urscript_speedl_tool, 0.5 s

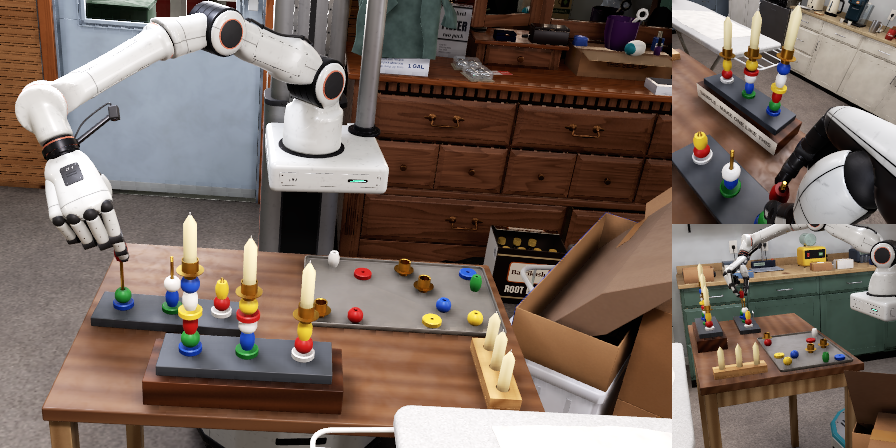R -343 723 1273, 33 94 12, 36 -1 -93, 8, tips 21 45 176, 22 84 178, 10 64 90, -14 61 79, -31 59 72. Camera 874, 4 45 89, 100 -8 0

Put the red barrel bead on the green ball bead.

speedl(in_tool([-0.039, -0.002, 0.111, 0.00, 0.00, 0.00]), a=5)
rq_move(255)
set_thumb([0.000, 0.000, 0.000])
set_index([0.000, 0.000, 0.000])
set_middle([0.000, 0.000, 0.000])
set_ring([0.000, 0.000, 0.000])
set_little([0.000, 0.000, 0.000])
